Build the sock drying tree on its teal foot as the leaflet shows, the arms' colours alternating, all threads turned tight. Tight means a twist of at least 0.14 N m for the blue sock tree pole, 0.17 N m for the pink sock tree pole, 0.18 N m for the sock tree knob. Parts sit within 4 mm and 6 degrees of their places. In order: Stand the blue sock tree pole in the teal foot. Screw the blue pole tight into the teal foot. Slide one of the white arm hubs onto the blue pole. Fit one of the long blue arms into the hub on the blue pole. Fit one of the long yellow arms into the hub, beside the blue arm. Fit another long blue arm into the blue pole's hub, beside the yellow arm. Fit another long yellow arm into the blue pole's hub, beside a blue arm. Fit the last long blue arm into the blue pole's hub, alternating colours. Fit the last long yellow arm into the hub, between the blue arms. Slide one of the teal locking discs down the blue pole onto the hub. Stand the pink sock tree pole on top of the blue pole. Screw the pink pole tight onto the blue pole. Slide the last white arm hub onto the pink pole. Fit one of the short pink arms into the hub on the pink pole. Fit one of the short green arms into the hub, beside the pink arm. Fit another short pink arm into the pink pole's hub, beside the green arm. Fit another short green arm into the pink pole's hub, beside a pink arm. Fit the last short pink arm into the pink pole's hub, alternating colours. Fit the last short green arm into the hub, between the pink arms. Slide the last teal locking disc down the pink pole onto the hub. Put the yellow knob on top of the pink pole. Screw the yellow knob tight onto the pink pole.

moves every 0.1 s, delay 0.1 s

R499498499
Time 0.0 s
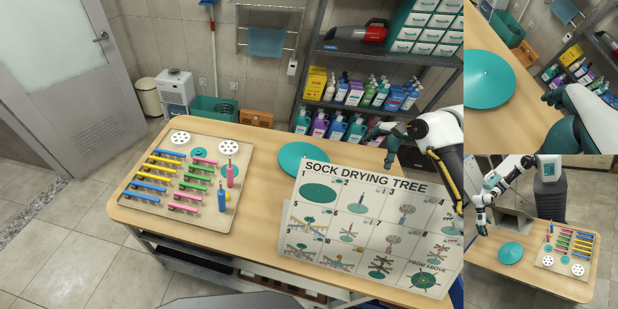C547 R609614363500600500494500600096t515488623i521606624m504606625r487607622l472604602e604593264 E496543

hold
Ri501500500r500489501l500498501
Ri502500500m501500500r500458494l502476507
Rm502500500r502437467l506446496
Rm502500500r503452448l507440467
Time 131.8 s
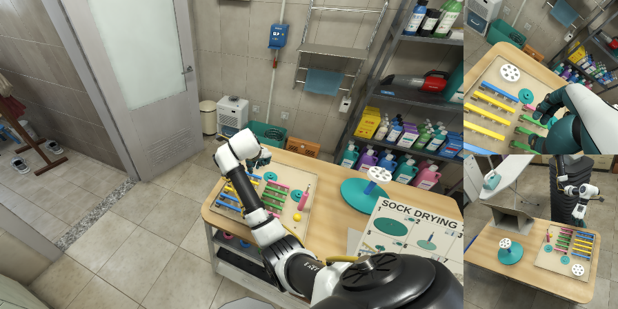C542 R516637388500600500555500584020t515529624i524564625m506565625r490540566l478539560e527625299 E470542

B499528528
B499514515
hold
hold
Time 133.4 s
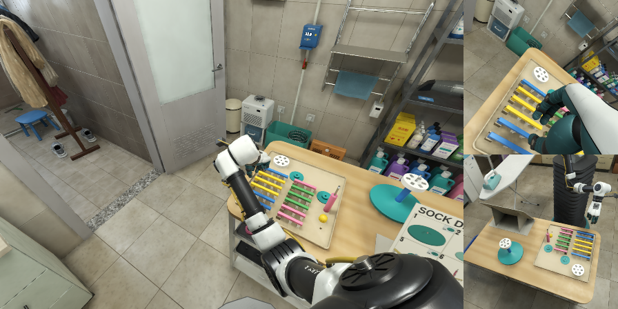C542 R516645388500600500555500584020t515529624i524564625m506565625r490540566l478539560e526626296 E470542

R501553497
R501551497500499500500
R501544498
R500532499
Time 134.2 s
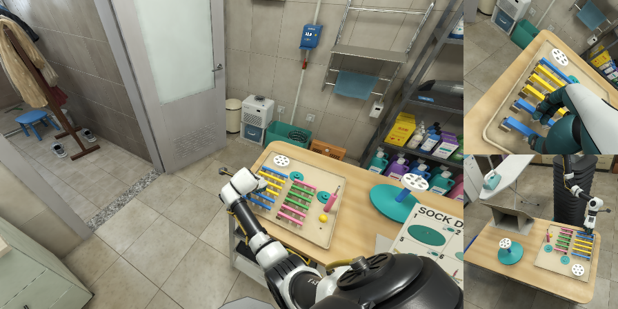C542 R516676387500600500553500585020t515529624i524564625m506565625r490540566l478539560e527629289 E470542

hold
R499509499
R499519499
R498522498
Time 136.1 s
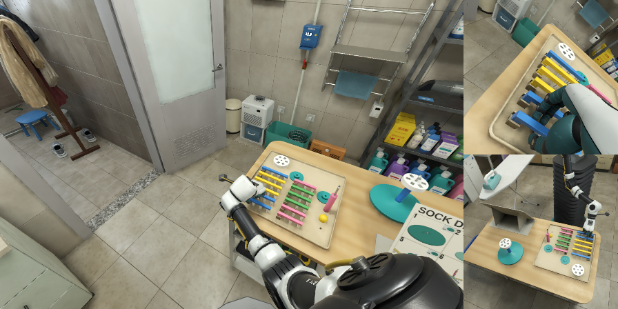C542 R516685388500600500554500584015t515532624i524562626m506562626r490540566l478539560e526629289 E470542

Rt500504500i500494500m500494500
Rt500499500i500494500m500494500
Rt501508497i499496498m500496498r500500499l500500499
Rt502519493i498493496m499494495r500500497l501500497
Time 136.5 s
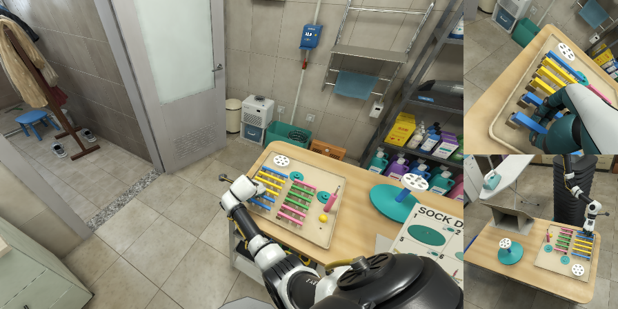C542 R516685388500600500554500584009t515533625i524557626m507557626r490540566l478539560e526629289 E470542

Rt503528489i498490495m499491494
Rt502525490i498489495r500500497l501501497
Ri498487495m499489495r500500497
Rr500500497l500500498
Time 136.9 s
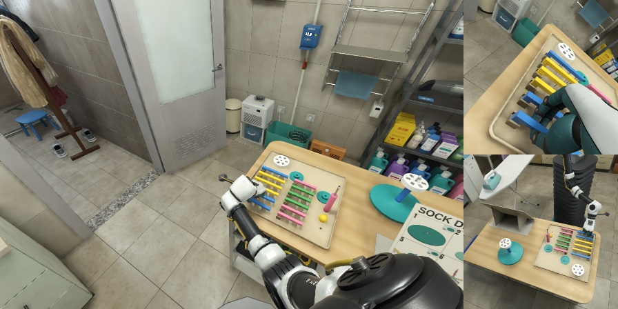C542 R516685388500600500554500584006t515536624i524558625m506557625r490540563l479540557e526629289 E470542

Rr500500497l500500498
hold
Rr500501497l500501498
R500495499
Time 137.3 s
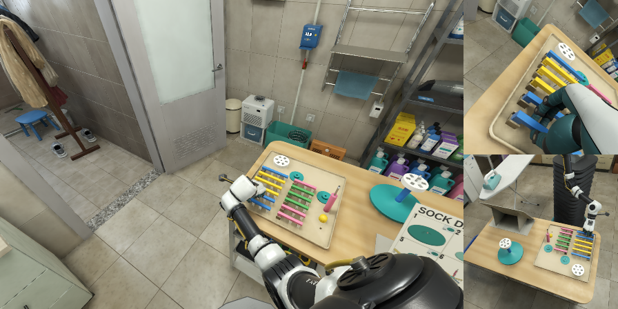C542 R516685388500600500554500584006t515536624i525557625m506557625r490540559l479540554e526629289 E470542

R500490499l500501498
R500479499r500501499l500501498
R500464499
R508454500500502500500
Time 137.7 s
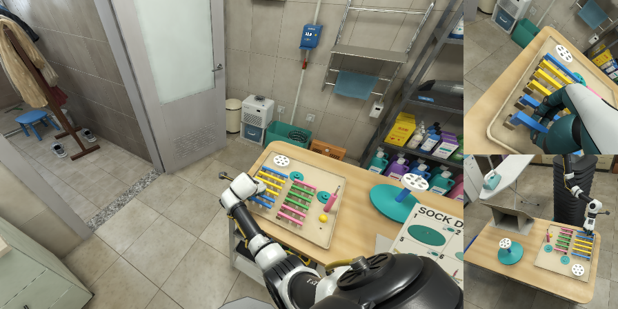C542 R516680388500600500554500584006t515536624i525557625m506558625r490541557l478542551e527629289 E470542

R523452502500505500500t503523491r499501499
R539458504500508500500
R549465506500511500500
R554470506499512500500
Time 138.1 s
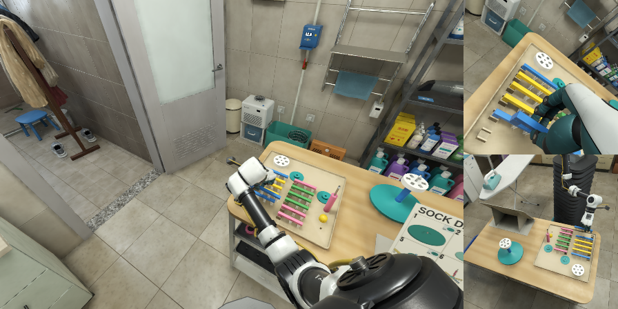C542 R526663389499600501560500580006t515536624i525557625m506558625r490542556l478542551e534628291 E470542

R556471507499512499500
R556471507500512499500
R554472506500513500500
R554471506500513500500
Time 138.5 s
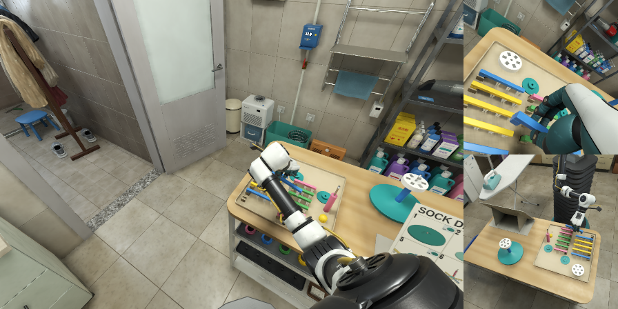C542 R548653391500600500572500569006t515536624i525557625m506558625r490542556l478542551e550623297 E470542

R555471506500512500500
R555472506500512499500
R555472506500512499500
R555472506500512500500
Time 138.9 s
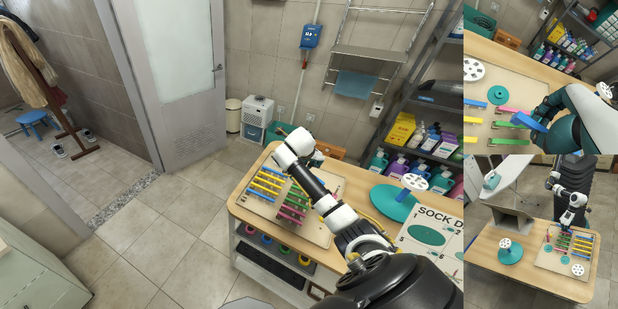C542 R569643394500600500582500557006t515536624i525557625m506558625r490542556l478542551e567612301 E470542

R556470506500512500500
R555471506500513500500
R555471507500513499500
R549474506500511499500
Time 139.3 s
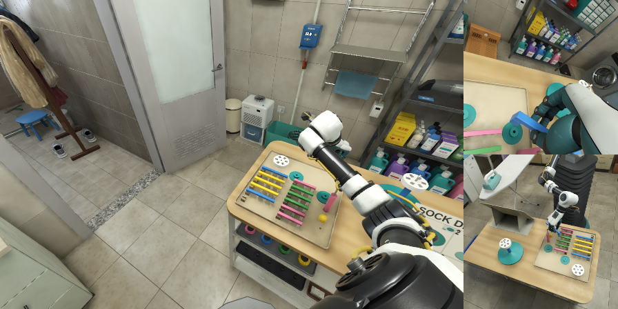C542 R590633396499600500591501542006t515536624i525557625m506558625r490542556l478542551e580599305 E470542

R539478504500509499500
R525485502
R511492500500503500500
hold
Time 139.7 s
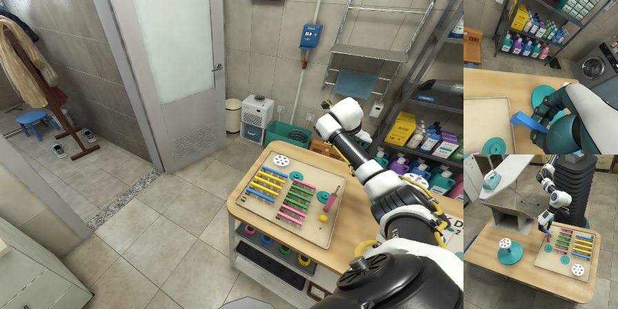C542 R604626398500600500595500533006t515536624i525557625m506558625r490542556l478542551e583591308 E470542

hold
hold
hold
Rt504523491i496487495m500488494
hold
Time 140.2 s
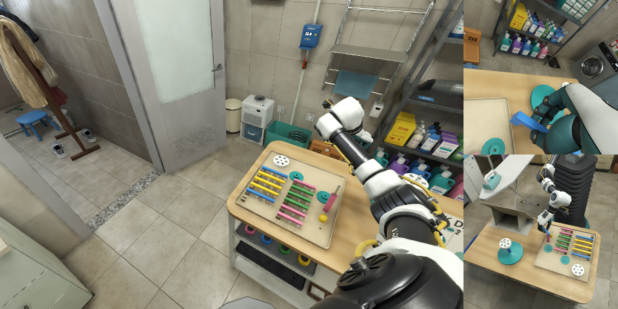C542 R605626398500600500595500532006t515536624i524557625m506558625r490542556l478542551e583591309 E470542

hold
hold
B501497496
B504489483
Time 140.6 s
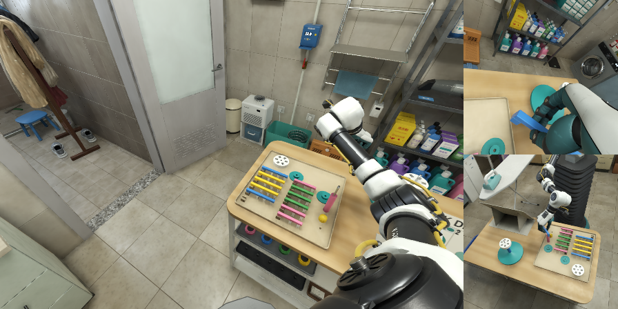C542 R604626398500600500595500532006t516536624i523558625m507557625r490542556l478542551e583591309 E470542

R500499499 B507477466
B509466451
B511459440
B512455434
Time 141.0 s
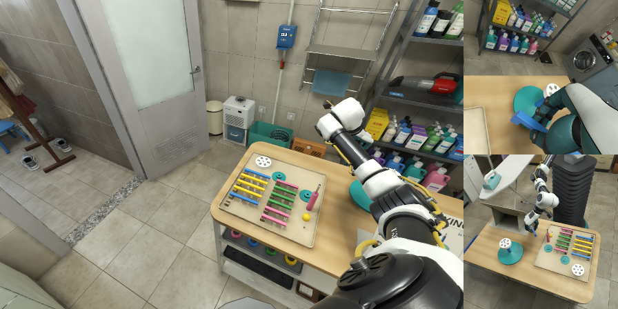C542 R606626399500600500595500532006t516536624i522558625m507557625r490542556l478542551e581591310 E470542

B512456434
B511459440
B508468452
B505478468
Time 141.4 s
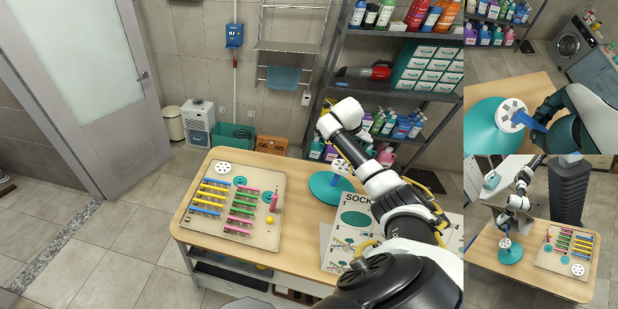C542 R604627397499600500595501532006t516536624i522558625m507557625r490542556l478542551e579591307 E470542

B502491485
hold
hold
hold
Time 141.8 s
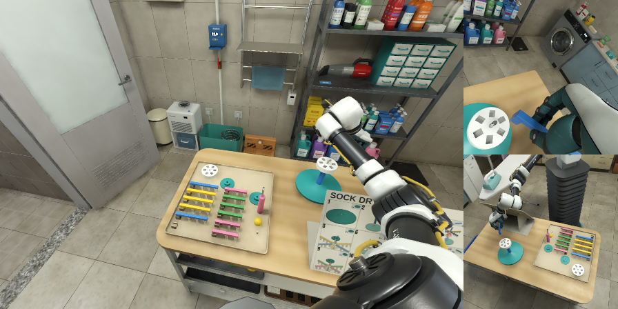C542 R603625398500600500595500532006t516536624i522558625m507557625r490542556l478542551e583591308 E470542

hold
R503502501500500500500
hold
hold
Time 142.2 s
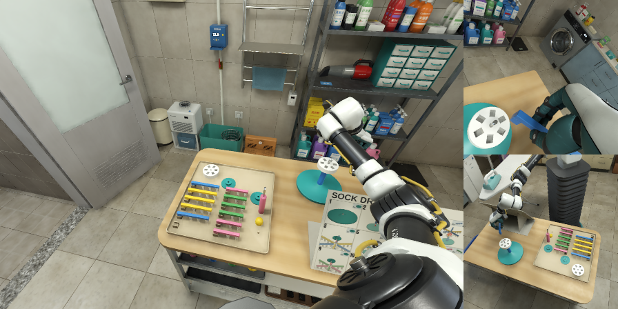C542 R605626398500600500595500532006t516536624i522558625m507557625r490542556l478542551e583591309 E470542

Rt502523491
hold
hold
hold
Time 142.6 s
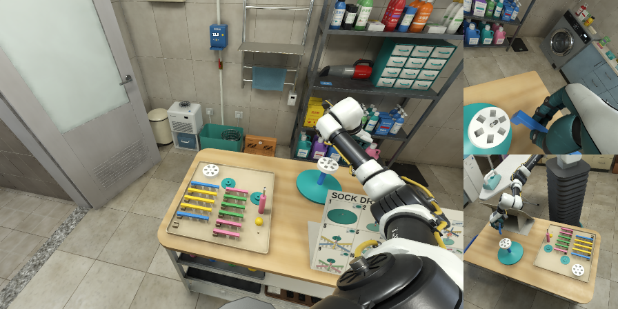C542 R604626398500600500595500532006t515536624i522558625m507557625r490542556l478542551e583591309 E470542

R500514497500499500500
R500529495500498499500
R501541493499497499500
R501541494
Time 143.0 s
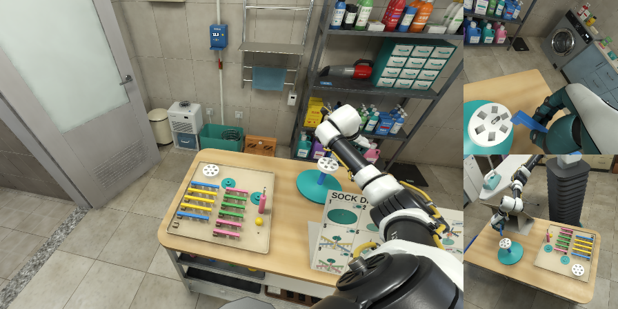C542 R605636397501600500594500534006t515536624i522557625m507557625r490542556l478542551e582594306 E470542

R500534495
R499524496
R499511497
R500503498
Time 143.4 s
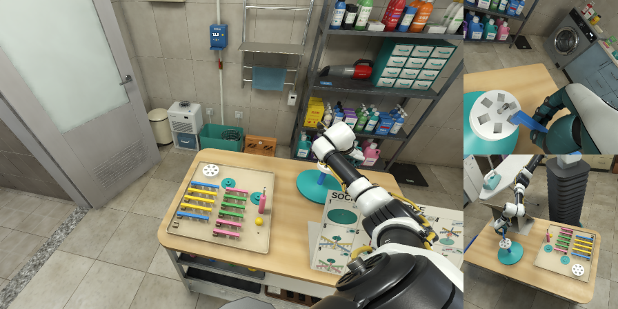C542 R605646396501600499594500535006t515536624i522557625m507557625r490542556l478542551e580599305 E470542

hold
hold
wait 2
R499500500
R499501500
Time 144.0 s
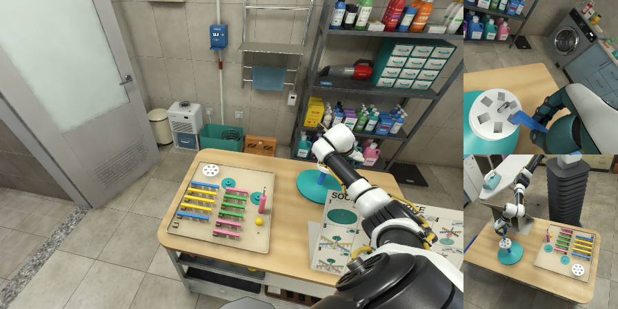C542 R605647396501600499594499535006t515536624i522557625m507557625r490542556l478542551e579599305 E470542

R499503500
R499502499
R499503499
R499502500i499488495m498489494
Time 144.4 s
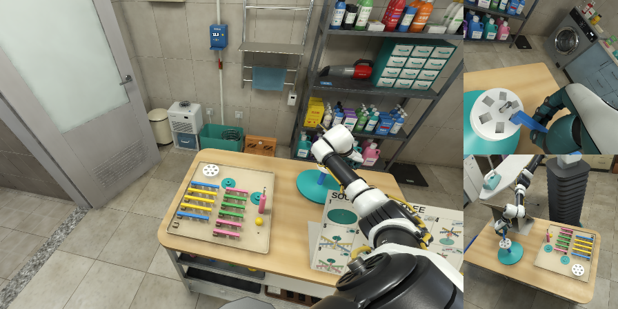C542 R605648396501600499594500535006t515536624i522557625m507557625r490542556l478542551e578600305 E470542

R499501500
hold
hold
hold
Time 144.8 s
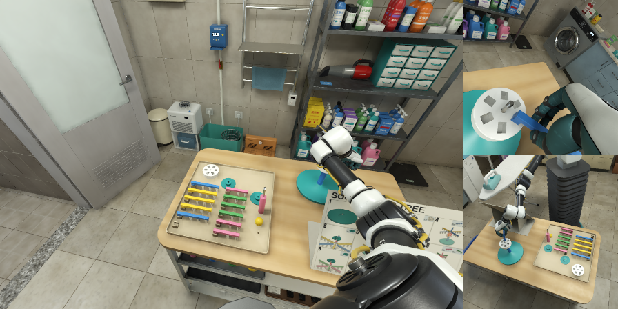C542 R605649396501600499594499535006t515536624i524557625m506557625r490542556l478542551e577601305 E470542

R499501498
R499505498
R499506498
R499505499
hold
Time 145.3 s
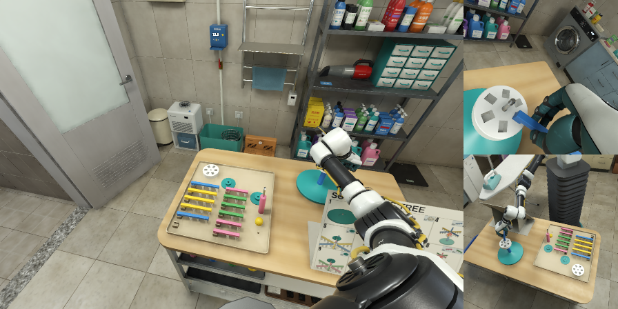C542 R605651396501600499594500535006t515536624i524557625m506557625r490542556l478542551e576602305 E470542

hold
hold
Rt501517493i498491496m499492496
Rt500506498i499497499m500497499
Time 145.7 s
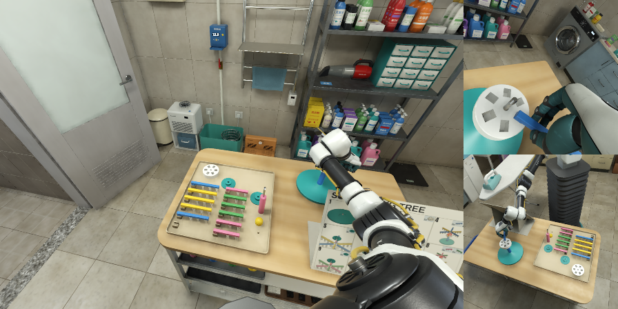C542 R605652396501600499594500535006t515536624i524557625m506557625r490542556l478542551e576602306 E470542

Rt500499500i500501500m500501500
Rt500497500i500503500m500503500
Rt500495500i500505500m500505500
Rt500495500i500505500m500505500r500500503l500498504
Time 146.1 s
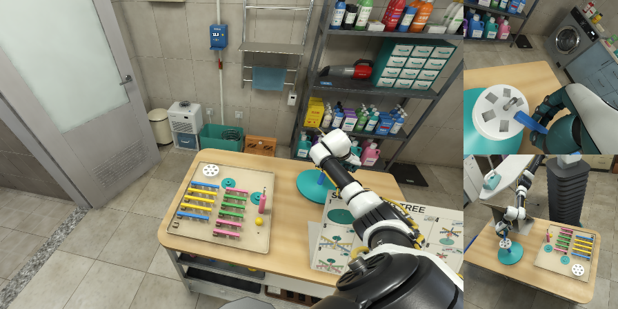C542 R605652396501600499594499535012t515533624i524560625m506560625r490542556l478542551e576602305 E470542

Rt500497500r500499504l500499503
Rr500500505l501498505
R499497499r500499505l501500503
R499493499r500500503l500500503
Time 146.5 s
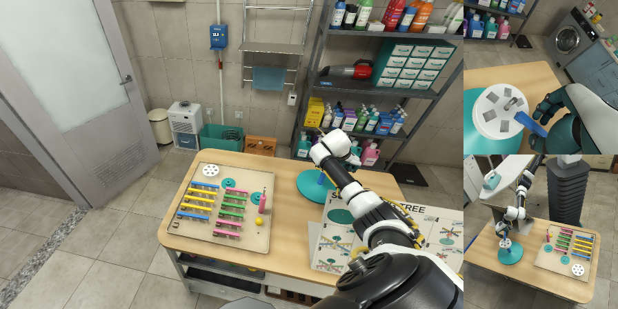C542 R605652396501600499594499535020t515529624i524564625m506564625r490542560l478540555e576602305 E470542

R499485499r500500502l500500502
R498471498r500500502
R493460497500499500500l501500501
R475464494500495500500l501500501
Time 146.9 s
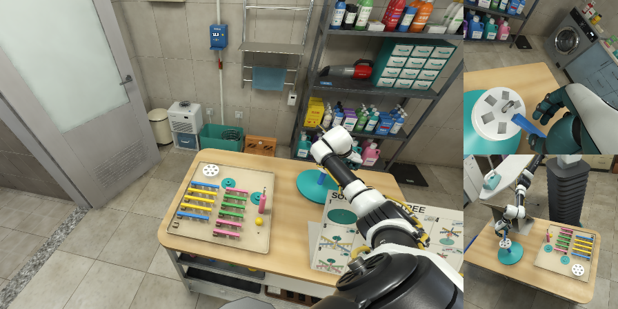C542 R605647396501600499594499535020t515529624i524564625m506564625r490541564l478540558e578600305 E470542

R456477490500490500500r500499501
R442490487500487501500l500499501
R438496487500486501500r500499501
R437499487499486501500
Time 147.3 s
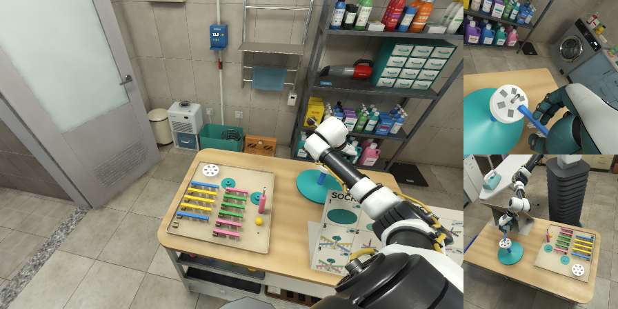C542 R591638394501600500589499545020t515529624i524564625m506564625r490541566l479539559e583597302 E470542

R437500488499485501500
R437499488500486501500
R438499488500486500500
R438498487500486500500
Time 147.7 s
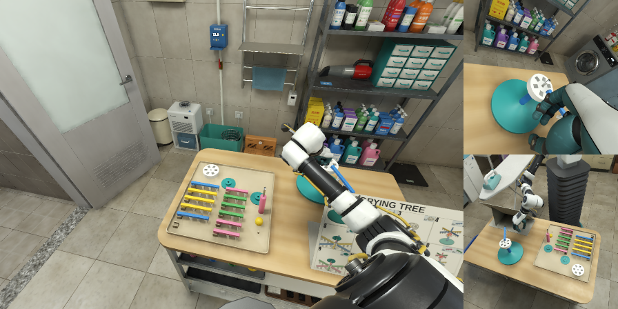C542 R564638389500600500578500562020t515529624i524564625m506564625r490540566l478539560e571611299 E470542

R440498488500486500500
R450498490500488501500
R462499492500491501500
R479499495
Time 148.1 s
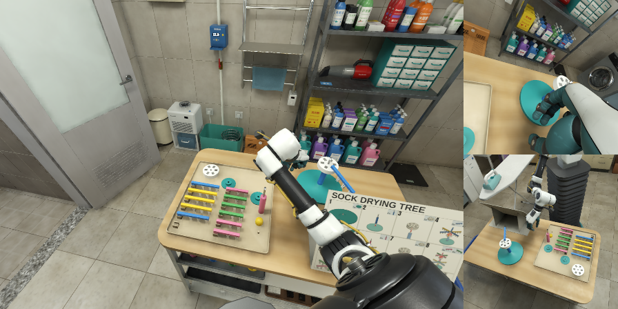C542 R545638385500600500567500574020t515529624i524564625m506564625r490540566l478539560e558620298 E470542

hold
hold
R499498499
R499498499
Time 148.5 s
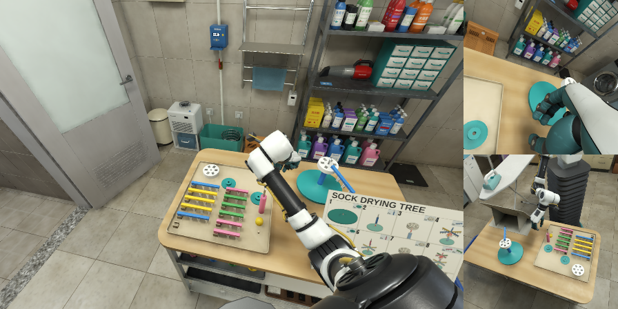C542 R540638384500600500564500576020t515529624i524564625m506564625r490540566l478539560e553622297 E470542

B500501504
B501504514
B501508529
B501513544
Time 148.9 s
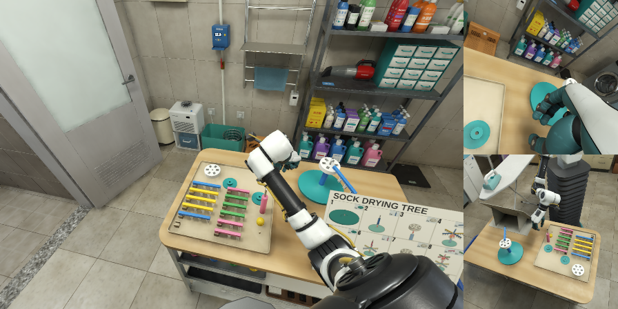C542 R540638384500600500565500576020t515529624i524564625m506564625r490540566l478539560e552622297 E470542

B501516557
B502519566
B502520570
B502521573
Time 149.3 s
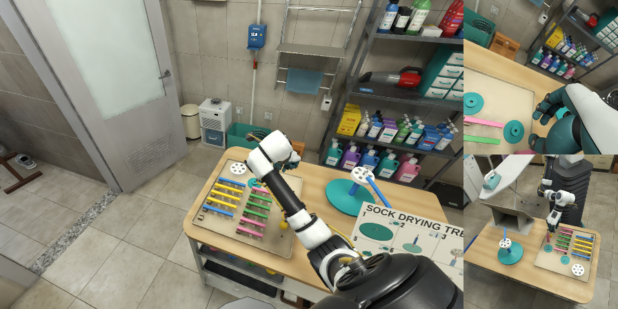C542 R540637384500600500564500576020t515529624i524564625m506564625r490540566l478539560e552622297 E470542

B501520570
B501519566
B501516555
B501513544
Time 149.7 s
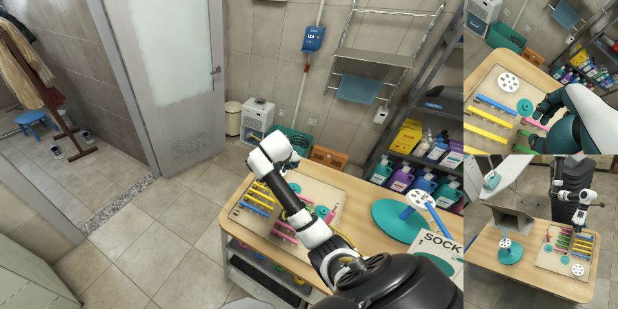C542 R540638384500600500565500576020t515529624i524564625m506564625r490540566l478539560e554622297 E470542

B501508529
B501503513
hold
hold
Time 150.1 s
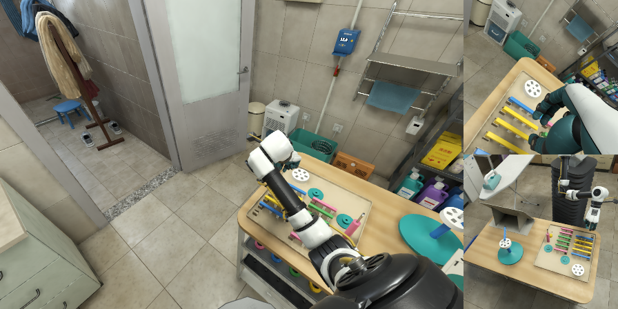C542 R541638385500600500565500576020t515529624i524564625m506564625r490540566l478539560e555622297 E470542

hold
hold
hold
hold
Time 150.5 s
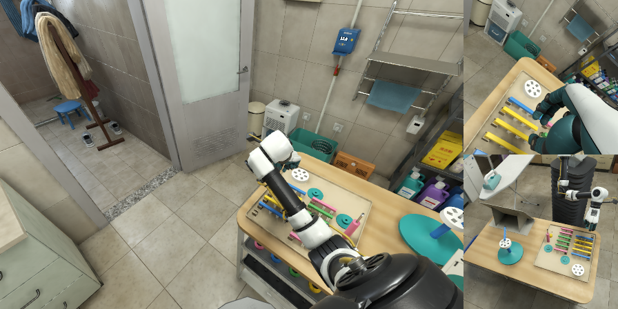C542 R540638384500600500565500576020t515529624i524564625m506564625r490540566l478539560e553622297 E470542

hold
hold
hold
hold
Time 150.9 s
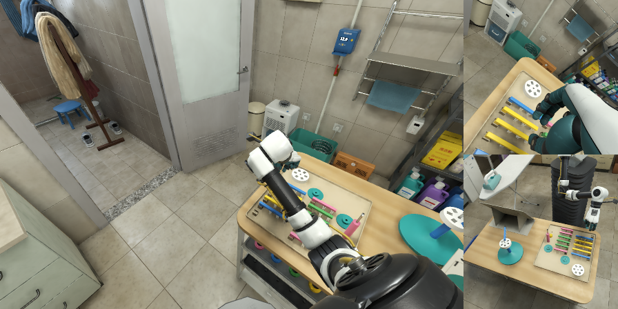C542 R540638384500600500565500576020t515529624i524564625m506564625r490540566l478539560e553622297 E470542

R499509499
R499521499
R499537499
R499546499
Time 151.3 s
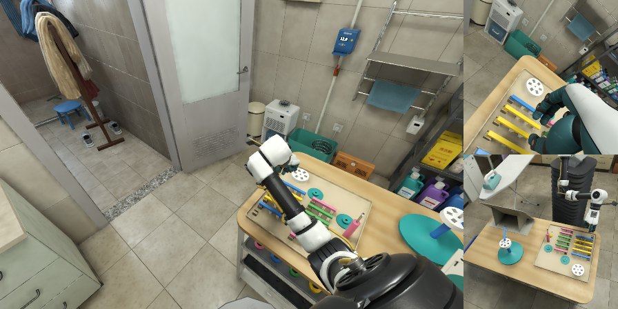C542 R540643384500600500564500576020t515529624i524564625m506564625r490540566l478539560e553623296 E470542

R499554499
R499554499
R499550499
R499543499
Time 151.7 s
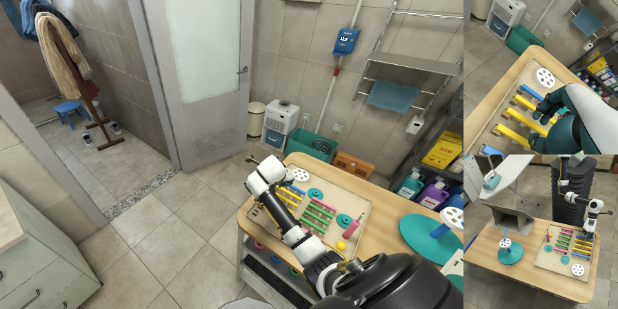C542 R540663385500600500565500576020t515529624i524564625m506564625r490540566l478539560e549627290 E470542

R500533499
R499521499
R500510499
hold
